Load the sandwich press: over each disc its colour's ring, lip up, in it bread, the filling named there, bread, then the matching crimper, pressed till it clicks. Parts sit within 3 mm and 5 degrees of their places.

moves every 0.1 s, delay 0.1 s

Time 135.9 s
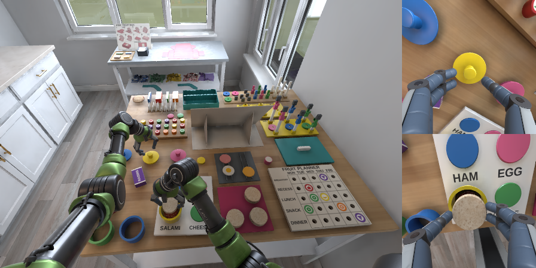C545 R465679333500600500600500501058t500462645i512538647m488537647e533654268 L428686408500600501583499555044t500531645i512470646m488470646e428623312

hold
hold
hold
R501504499
R500509499
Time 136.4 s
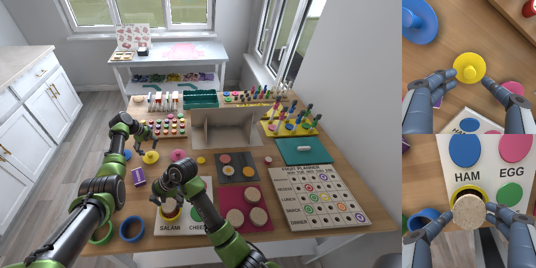C545 R465679333500600500600500502058t500463645i512537647m488537646e532654269 L428686408500600501583499555044t500531645i512470646m488470646e428623312

R500515499
R501517499
R501515499
R501512499
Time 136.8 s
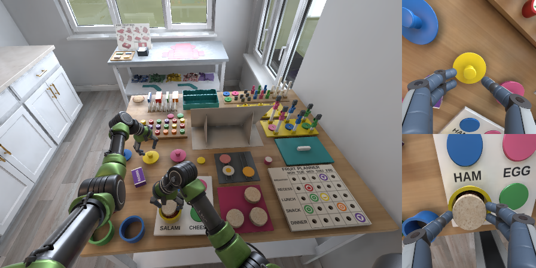C545 R464684333500600500600500502058t500463645i512537647m488537646e533654268 L428686408500600501583499555044t500531645i512470646m488470646e428623312

hold
R501503499t500504500m500497500
Rt500501500i500499500m500499500
Rt500499500i500501500m500501500
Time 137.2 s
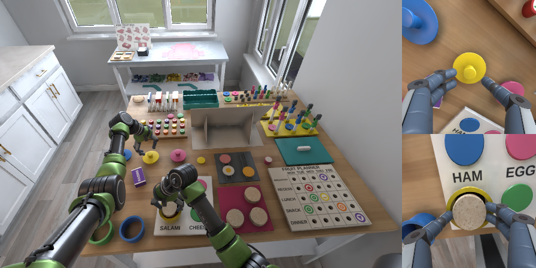C545 R464687333500600500600500502058t500463646i512537647m488537647e533655267 L428686408500600501583499555044t500531645i512470646m488470646e428623312

R501499499t500498500i500502500m500502500
Rt500497500i500504500m500504500
Rt500496500i500505500m500505500
Rt500488500i500512500m500511500
Rt500486500i500513500m500513500
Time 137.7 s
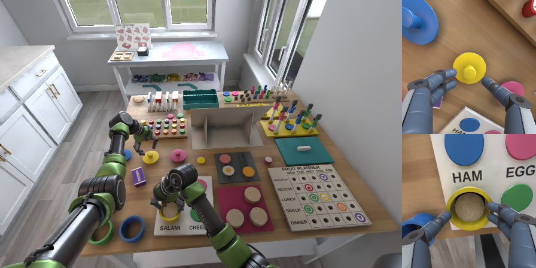C545 R464687333500600500600500502067t500458646i512542647m488542647e533655267 L428686408500600501583499555044t500531645i512470646m488470646e428623312

hold
hold
hold
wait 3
R503494499 L501504498
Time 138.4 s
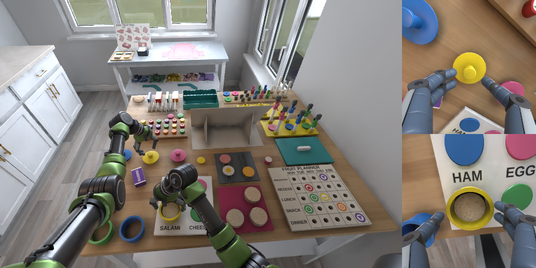C545 R464687333500600500600500502091t500446646i512554647m488554647e533655267 L428686408500600501583499555044t500531645i512470646m488470646e428623312

R508489500500501500500 L501510498
R522486504500503500500 L501519498499500501500
R538488508500506500500t500504500i500497500m500496500 L501524499
R552492510500509500500t500503500i500498500m500497500 L501523499
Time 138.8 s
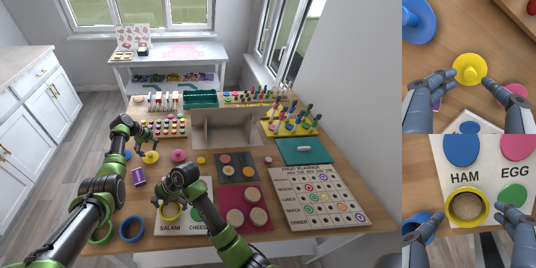C545 R467684333500600500600500500091t500445646i512554647m488554647e534655267 L428690408500600500583500555044t500531645i512470646m488470646e428622313

R560495512500511500500t500511500i500492500m500492500 L501516499t500496500i500504500m500504500
R564498512500511500500t500502500i500498500m500498500 L501509498t500489500i500511500m500512500
R564499512500511499500t500510500i500492500m500491500 Lt500489500i500511500
R564499512500511499500t500497500i500501500m500501500 Lt500489500i500511500m500512500
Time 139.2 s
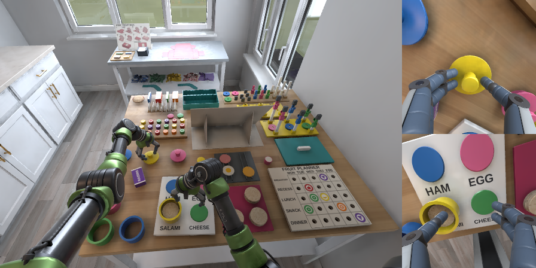C545 R487682338499600500599501488078t500453646i512548647m488548647e542657263 L428697408500600499583501555036t500527645i512474646m488474647e427618316

R564499513500512499500t500496500 Lt500498500i500501500m500502500
R565499513500512499500m500504500 Lt500492497i500506498m500506498
R564500512500512499500 Lt500485494i500511496m500512495
R564500512500511499500 Lt500489496i500508498m500509497
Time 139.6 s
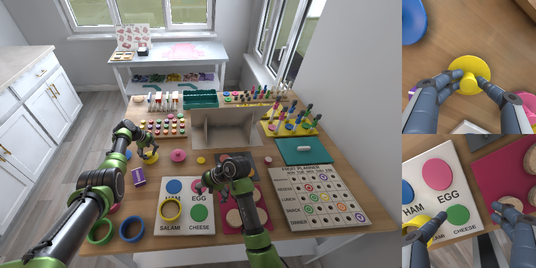C545 R511681343499600500596501473081t500450646i512549647m488548647e547658260 L428698408499600500583501555019t500519645i512482646m488483646e427618316

R564500512500511499500m500501500 Lm500510497
R564500513500511499500 Lt500490496i500506498m500512496
R562501512500511499500
R558503512501510499500 Lt500489496i500507498m500513496
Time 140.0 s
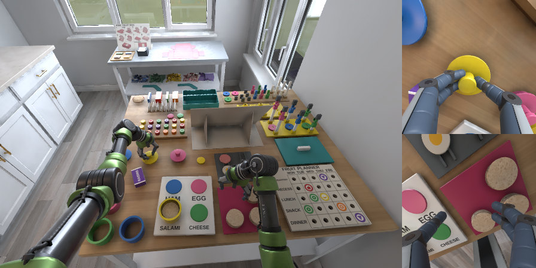C545 R534682347499600499592500460082t500450646i512549647m488549647e551658260 L428697408499600500583501555015t500516644i512486645m488483646e427618316

R552505510501509499500
R538508507500507499500
R524509504500505499500
R511506501
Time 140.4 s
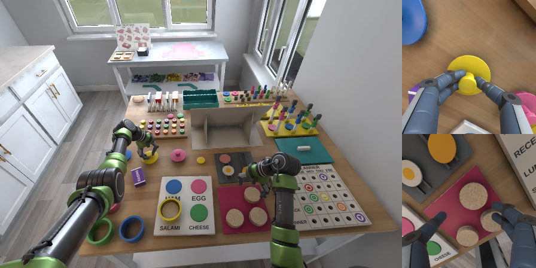C545 R553684351500600500586500450082t500450646i512549647m488549647e554657262 L428697408499600500583501555014t500516644i512486645m488483646e427618316

hold
hold
hold
hold
hold
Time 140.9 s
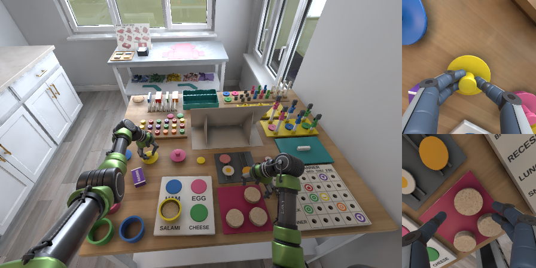C545 R556685352500600500585500448082t500450646i512549647m488549647e555657262 L428697408499600500583501555014t500516644i512486645m488483646e427618316

R499500499 L500498497
hold
R499499499
hold
hold
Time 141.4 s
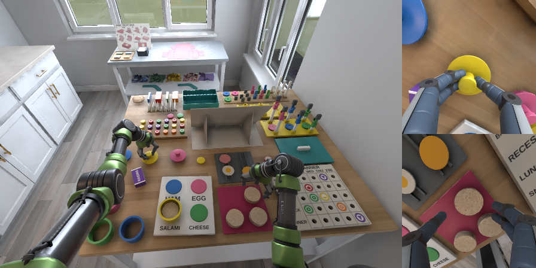C545 R556685352500600500585500448082t500450646i512549647m488549647e555657262 L428697407499600500583501555014t500516644i512486645m488483646e427619315

hold
L501492498
L501484497
L504473493
L507465485i500507497m500513495
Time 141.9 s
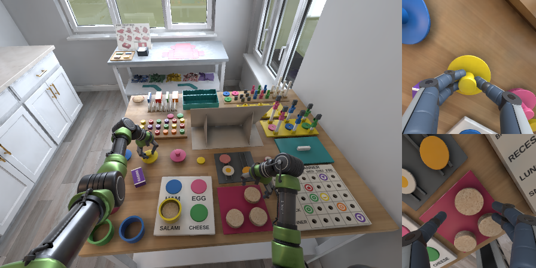C545 R556685352500600500585500448082t500450646i512549647m488549647e555657262 L428694407499600500583501555014t500516644i512486645m488483647e428620314

L514464472
L520470459t500487495i500509496m500515494
L525480450499500500500t500485494i500510495m500516493
L527487445t500483493i500512495m500517493
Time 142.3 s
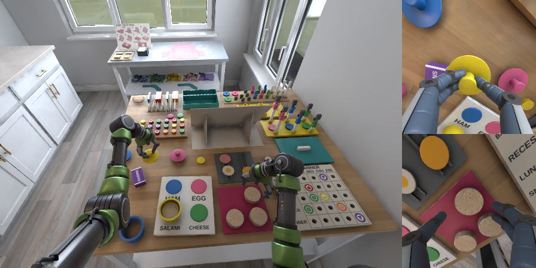C545 R556685352500600500585500448082t500450646i512549647m488549647e555657262 L433682397499600500583500555014t500516644i512487645m488484646e431633304

L528493443498501501500
L529495442i500511496
L530496443m500517493
L530497442
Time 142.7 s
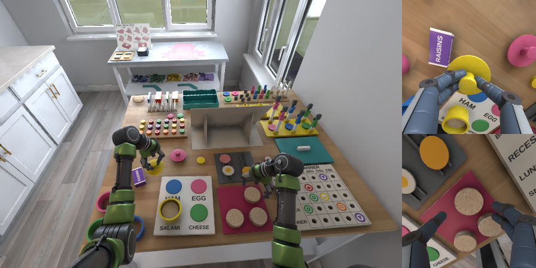C545 R556685352500600500585500448082t500450646i512549647m488549647e555657262 L443679377498600499584502555013t500516644i512487645m488484646e436646287

L529497442499500500500
L529497442498500501500
L529496443
L529496443
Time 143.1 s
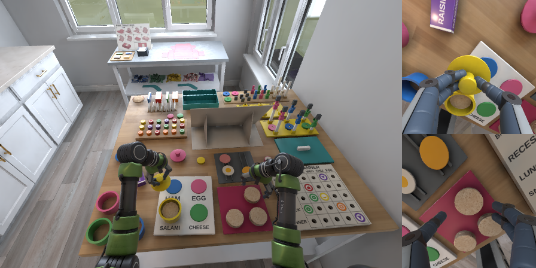C545 R556685352500600500585500448082t500450646i512549647m488549647e555657263 L454678356497600499584503555013t500516644i512487645m488484646e440654270

L526496447
L524497452499500500500
L518498464
L512499475
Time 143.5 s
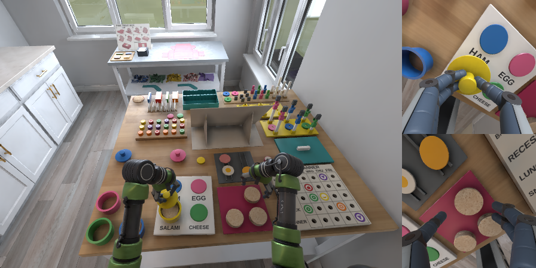C545 R556685352500600500585500448082t500450646i512549647m488549647e554657263 L463677338497600498584504555013t500516644i512487645m488484646e442658254

L506499487t500486495i500510496m500515494
Lt500490497i500507497m500513495
hold
hold
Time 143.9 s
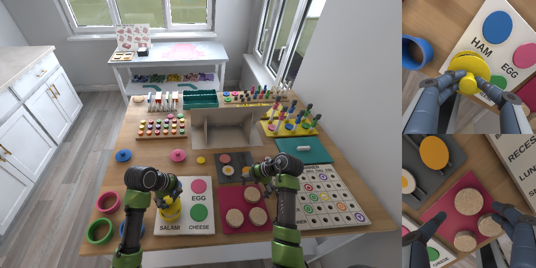C545 R556685352500600500585500448082t500450646i512549647m488549647e555657263 L465677333497600498584504555014t500516644i512487645m488484646e442659249

Lm500512495
hold
L499500500
hold
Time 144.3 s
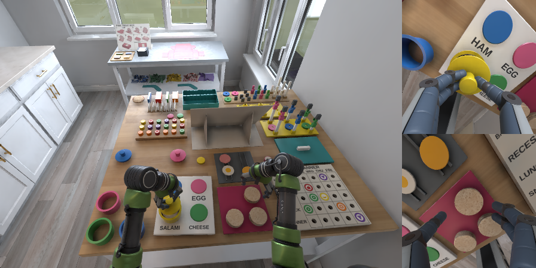C545 R556685352500600500585500448082t500450646i512549647m488549647e555657263 L465677333497600497584504555014t500517645i512487645m488484646e442659249

hold
hold
L498505498501500499500
L497511496501500497500
L497516496501500497500
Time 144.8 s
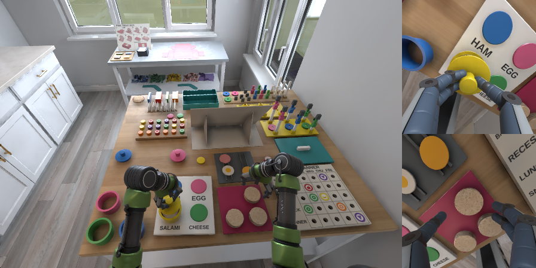C545 R556685352500600500585500448082t500450646i512549647m488549647e555657263 L465677334497600498584504555014t500517645i512487645m488484646e442659248

L498517497
L499516498
L499514499
L500508499
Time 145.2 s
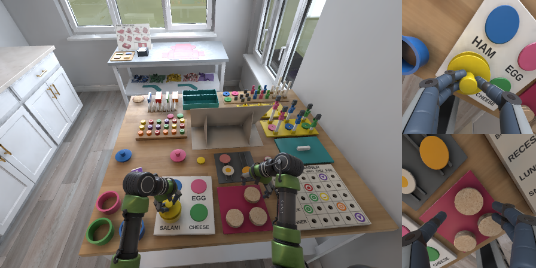C545 R556685352500600500585500448082t500450646i512549647m488549647e555657263 L464684333500600498584501555014t500517645i512487645m488484646e441659244

hold
hold
hold
L499505499
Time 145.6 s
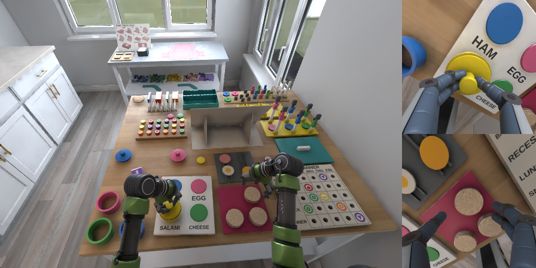C545 R556685352500600500585500448082t500450646i512549647m488549647e555657263 L464686333500600498584501555014t500517645i512487645m488484646e441659243

L499509499
L499513499t500488495m500513495
L499517499500500500500t500486495i500508497m500514495
L499520498t500483493i500510497
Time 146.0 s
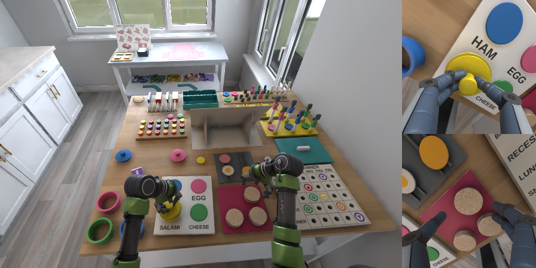C545 R555685353500600500585500448082t500450646i512549647m488549647e554658264 L464687334500600499584500555013t500516644i512487644m488484645e441659244

L499523498t500482492m500516495
L499523498t500483493
Lm500516496
L499501502500500500500
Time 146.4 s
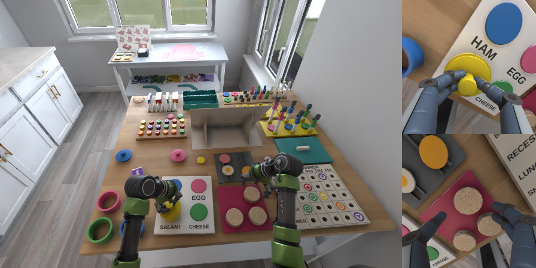C545 R555685353500600500585500448082t500450646i512549647m488549647e554658265 L464687335500600500584499555013t500515643i512487644m488483644e441659245

hold
hold
hold
hold
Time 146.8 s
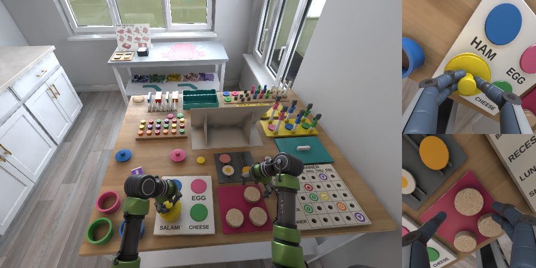C545 R555685353500600500585500448082t500450646i512549647m488549647e554657263 L465686334500600500584500555013t500515643i512486645m488482645e441659243

L499501499
hold
L500500499
L500499498
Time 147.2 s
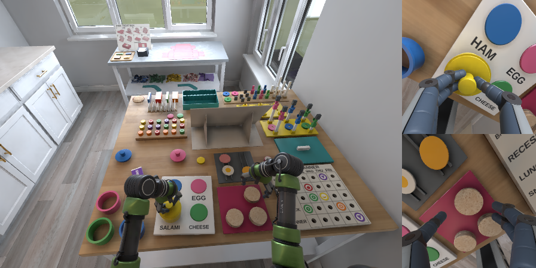C545 R556685353500600500585500448082t500450646i512549647m488549647e554657263 L464687334500600500584500555013t500515643i512486645m488483645e441659243

L499497497500500499500
L499495497499500499500t500484493i500511496
Lt500489496i500507498m500512497
R500500499 Lm500512496
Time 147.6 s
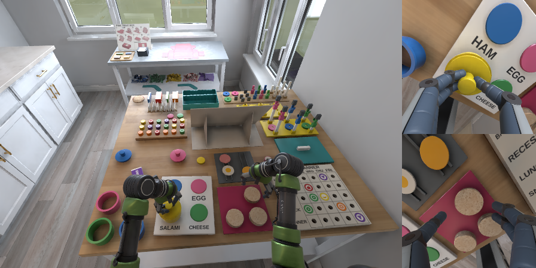C545 R556685352500600500585500448082t500450646i512549647m488549647e555657263 L464686333501600499584500555013t500515643i512486645m488483646e441659243

hold
Li500507497
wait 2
L500502499
L500503499
L500503499
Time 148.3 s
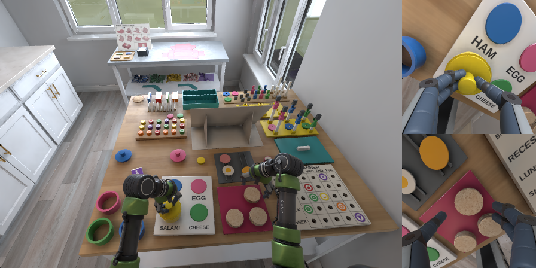C545 R556685352500600500585500448082t500450646i512549647m488549647e555657263 L464686333501600499584500555014t500515644i512486645m488483646e441659243

Lt500493497i500504498m500508497
L499500499t500498500i500501500m500502500
L499499499t500501500i500499500m500499500
L499498499t500502500i500497500m500497500
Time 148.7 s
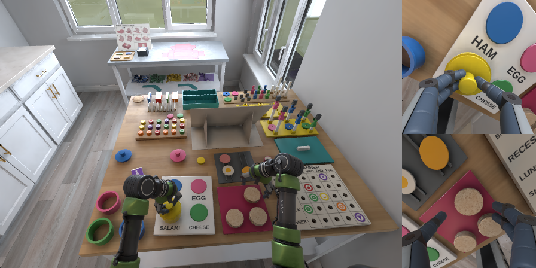C545 R556685352500600500585500448082t500450646i512549647m488549647e555657263 L464686333501600499584500555016t500517644i512486645m488483646e441659243

L500498499t500503499i500496500m500496500
L500498499t500505500i500493500m500495500
Lt500510501i500489501m500491500
Lt500509501i500490501
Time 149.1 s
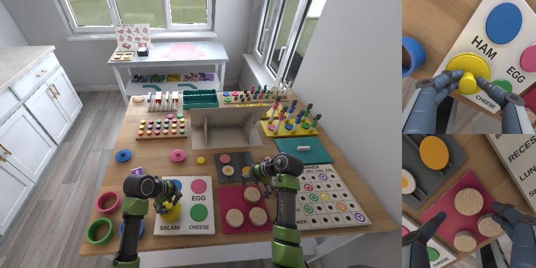C545 R556685352500600500585500448082t500450646i512549647m488549647e555657263 L464686333501600499584500555025t500521644i512480645m488478646e441659243

Lt500507501i500493501
hold
L500498499t500500501i500499500m500501500
L500493499
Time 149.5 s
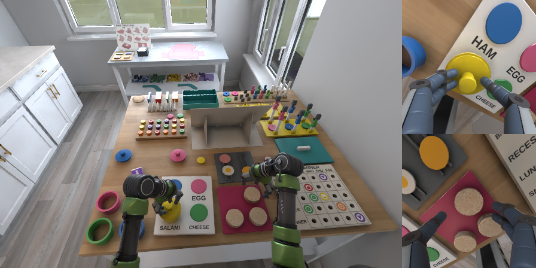C545 R556685352500600500585500448082t500450646i512549647m488549647e555657263 L464686333501600499584500555040t500529645i512472646m488471646e441659243

L498486498t500499500
L493476496500499500500
L484471492500498500500t500506499i500494500m500494500
L471476486500495501500t500515500i500486500m500486500
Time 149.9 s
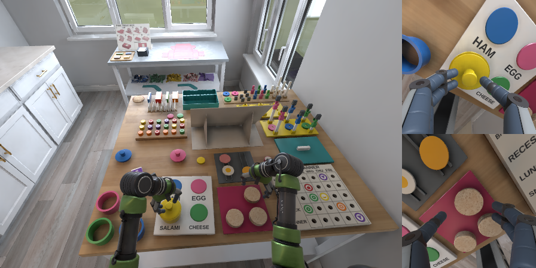C545 R556685352500600500585500448082t500450646i512549647m488549647e555657263 L463680332501600499583500555039t500528646i512472646m488473646e441659244

L459484480500493501500t500522500i500479500m500478500
L451492476500492501500t500525500i500474500m500474500
L448497475500492501500t500521500i500478500m500478500
L448501475500492501500m500486500
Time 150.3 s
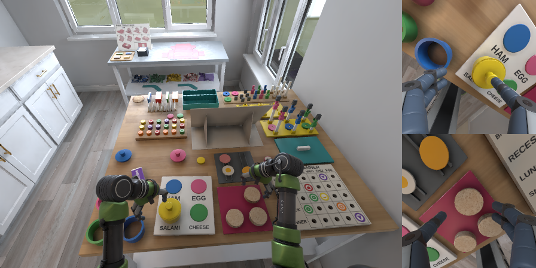C545 R556685352500600500585500448082t500450646i512549647m488549647e555657263 L448674325501600500578500562088t500553646i512448647m488448647e441659240

L451506476500492501500
L457512479500493501500
L465516483500494501500
L478517489t500501500
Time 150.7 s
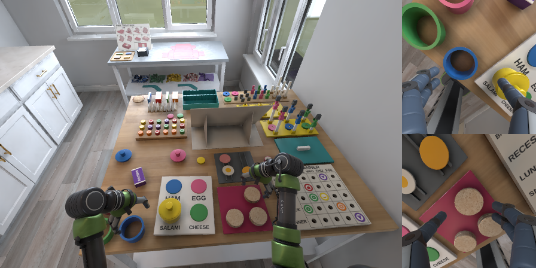C545 R556685353500600500585500448082t500450646i512549647m488549647e555657263 L431677318500600500572500569107t500562646i512439647m488439647e443659233

L489514494
L496508497
hold
hold
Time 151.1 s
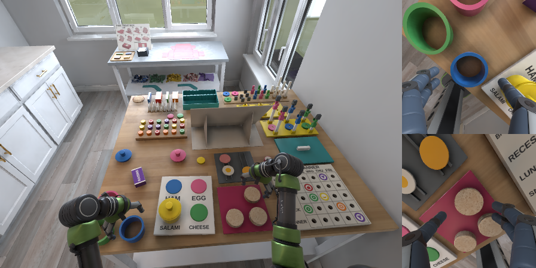C545 R556685353500600500585500448082t500450646i512549647m488549647e555657263 L427682316500600500571500571107t500563646i512439647m488438647e445659230

hold
L500504499
L500509499
L501517498
L501522498501499500500
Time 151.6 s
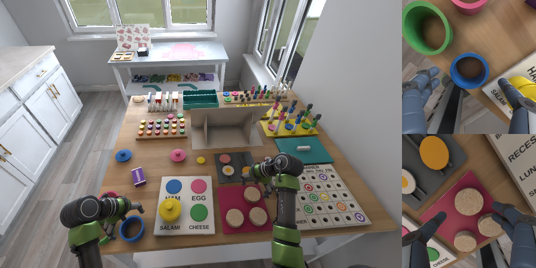C545 R556685353500600500585500448082t500450646i512549647m488549647e555657263 L427684315500600500571500571108t500563646i512439647m488438647e445659229

L501524498
L500523498
L500519499
L500514499
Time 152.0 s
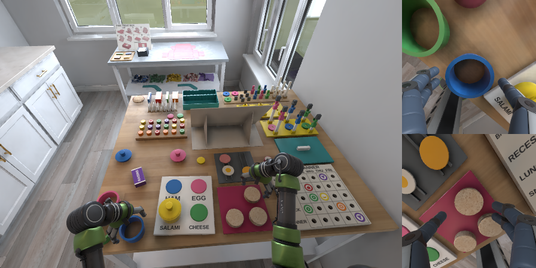C545 R556685353500600500585500448082t500450646i512549647m488549647e555657263 L427692315500600500570500571108t500563646i512439647m488438647e447658226

L500508499
hold
hold
Lt500497500i500504500m500503500
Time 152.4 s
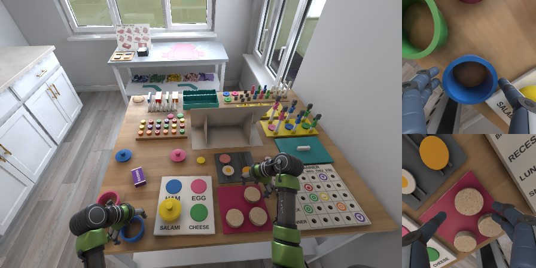C545 R556685353500600500585500448082t500450646i512549647m488549647e555657263 L427695315500600500570500571108t500563646i512439647m488438647e447658224

Lt500489500i500511500m500511500
Lt500491500i500506500m500506500
Lt500497500m500502500
Lt500493500i500506500m500506500
Lt500488500i500510500m500510500
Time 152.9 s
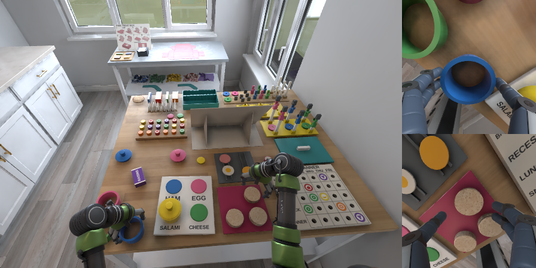C545 R556685353500600500585500448082t500450646i512549647m488549647e555657263 L427695315500600500570500571092t500555646i512446647m488445647e447658224

Lt500501500i500501500m500499500
Lt500498500i500502500m500501500
Lt500493500i500505500m500505500
Lt500488500i500508500m500508500
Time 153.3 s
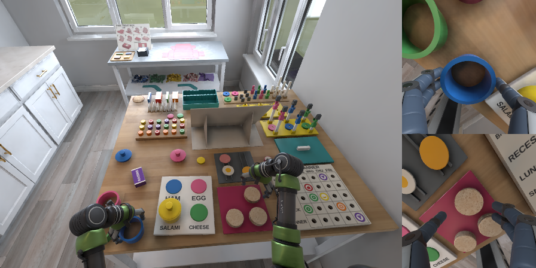C545 R556685353500600500585500448082t500450646i512549647m488549647e555657263 L427695315500600500570500571088t500553646i512448647m488447647e447658224

hold
Lt500488500i500510500m500510500
Lt500491500i500509500m500508500
Lt500493500i500507500m500506500
Lt500494500i500505500m500504500
Lt500495500i500504500m500503500
L500499499t500497500i500503500m500502500
L500494499i500503501
L500487499t500498501i500502501m500502501
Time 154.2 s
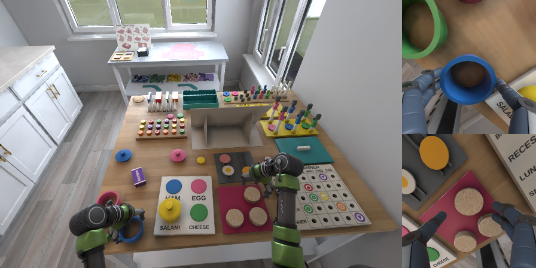C545 R556685353500600500585500448082t500450646i512549647m488549647e555657263 L427695315500600500570500571087t500552645i512449646m488448646e447658224

L500474500
L501463501t500496500i500503500
L504454505t500492500i500506500m500505500
L508452509t500489500i500509500m500508500
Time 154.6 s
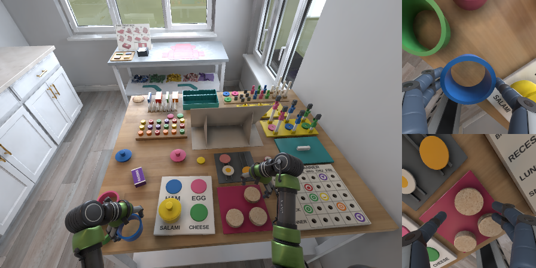C545 R556685353500600500585500448082t500450646i512549647m488549647e555657263 L427687315500600501570500571088t500553646i512448647m488448647e446658227

L514455518t500487500i500511500m500510500
L521463527t500489500i500509500m500508500
L528477537500500499500t500492500i500507500m500506500
L533491543t500494500i500505500m500504500
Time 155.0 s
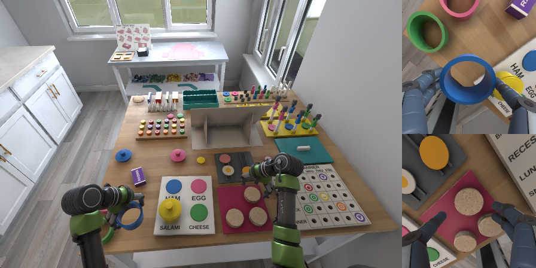C545 R556685353500600500585500448082t500450646i512549647m488549647e555657263 L432671322499600501570500571085t500551645i512450646m488449647e441659238

L535501546t500496500i500504500m500503500
L536506547t500497500i500503500m500502500
L535510547501501499500
L535513546t500497500i500502500m500502500
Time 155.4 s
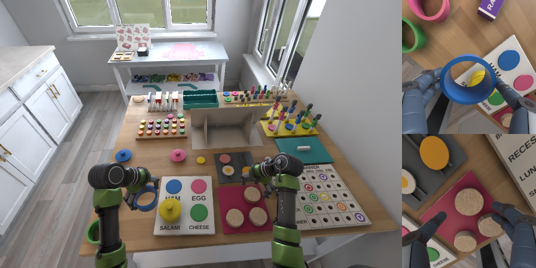C545 R556685352501600500585500448082t500450646i512549647m488549647e555657263 L444670338500600500570500572086t500552645i512449646m488448646e439659252

L534515545501500499500
L533517543t500498500m500501500
L529519539t500498501
L524521533
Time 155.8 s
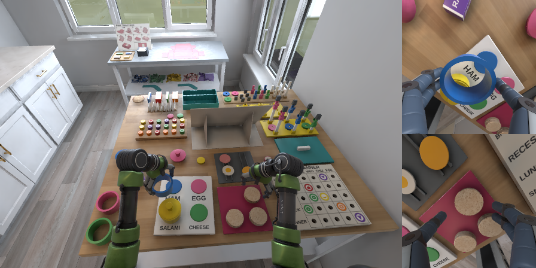C545 R556685352501600500585500448082t500450646i512549647m488549647e555657263 L457675355501600500570500571087t500553645i512449646m488448646e441656264

L516519522
L509516511t500495500m500503500
L503510503t500492500i500506501m500506501
Lt500489500i500508501m500508501
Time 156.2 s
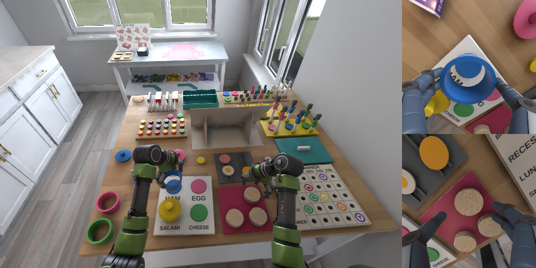C545 R556685352500600500585500448082t500450646i512549647m488549647e554657262 L464682364501600500570499571087t500553646i512449646m488448646e443654270

L499500499501500499500t500492501i500507501m500506501
Lt500494500i500505500m500504500
Lt500496500i500504500m500503500
L500500499
